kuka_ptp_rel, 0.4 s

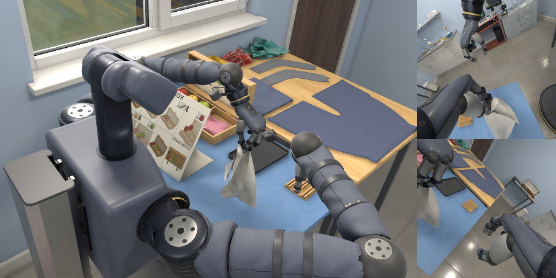R joints 110 55 -100 121 -107 68 -123, 508 -168 316, 0 -1 -100, 97 26 -1, 39, tips 15 21 124, 23 75 125, 6 75 125, -10 41 66, -21 39 59. L joints 90 37 -78 102 105 -67 -8, 484 37 316, -12 -2 -99, -28 96 1, 0, tips 14 -38 125, 24 -47 125, 7 -48 125, -10 -43 56, -22 -42 51. Torso joints 699. Base. Camera -243 -606 1061, 53 60 -60, 78 -63 7

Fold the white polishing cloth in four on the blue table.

R: PTP_REL {A1 -0.89, A2 8.33, A3 -2.99, A4 1.20, A5 1.21, A6 -6.40, A7 -11.82}
R: GRIP(36.0)
R: SET_thumb({thumb_x -0.2, thumb_y -3.3, thumb_z -0.1})
R: SET_index({index_x 0.3, index_y -0.2, index_z 0.8})
R: SET_middle({middle_x 0.0, middle_y -0.1, middle_z 1.1})
R: SET_ring({ring_x 0.1, ring_y -0.5, ring_z 0.4})
R: SET_little({little_x -0.6, little_y 0.0, little_z 0.9})
L: PTP_REL {A1 -1.01, A2 -4.57, A3 -3.90, A4 5.77, A5 -11.93, A6 5.89, A7 9.63}
SET_torso({t1 -1.0})
